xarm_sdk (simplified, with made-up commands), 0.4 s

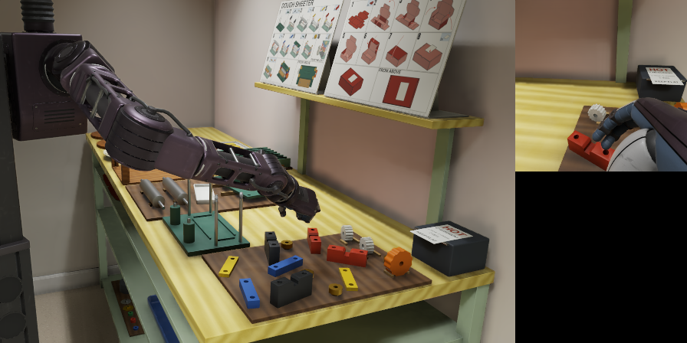R 404 -452 113, 34 56 -76, 85 -52 0, 37, tips 13 14 105, 20 64 105, 5 64 105, -9 34 55, -18 33 50. Base. Camera -385 -1131 486, 68 69 -26, 72 -70 3
arm.set_servo_cartesian([403.6, -452.2, 112.9, -179.8, -40.8, 58.3])
arm.set_gripper_position(388)
arm.move_thumb(12.8, 14.5, 104.5)
arm.move_index(19.5, 64.0, 105.5)
arm.move_middle(5.2, 63.7, 105.2)
arm.move_ring(-8.5, 33.8, 55.4)
arm.move_little(-18.0, 32.6, 49.9)
base.move(0.0, 0.0, 0.0)

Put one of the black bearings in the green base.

arm.set_servo_cartesian([404.8, -455.8, 110.7, -179.5, -41.0, 58.0])
arm.set_gripper_position(391)
arm.move_thumb(12.9, 14.3, 104.5)
arm.move_index(19.5, 64.2, 105.5)
arm.move_middle(5.1, 63.9, 105.2)
arm.move_ring(-8.6, 33.9, 55.4)
arm.move_little(-17.8, 32.6, 50.2)
base.move(-0.2, 0.4, 0.0)
